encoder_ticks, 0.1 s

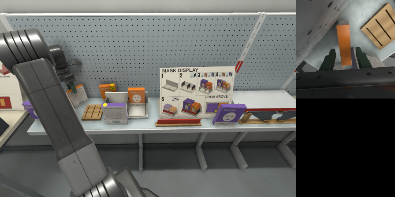R joints 0 50 56 0 74 76, 692 -67 132, 0 0 -100, -97 -25 0, 46. Torso joints 385. Base. Head -36 42. Camera -100 -49 653, 60 -43 -67, -59 -81 0
2050,2615,2680,2049,2895,2908,46,385,0,0,2048,1638,2530

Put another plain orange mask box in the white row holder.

2050,2620,2688,2049,2881,2908,47,385,0,0,2048,1638,2530
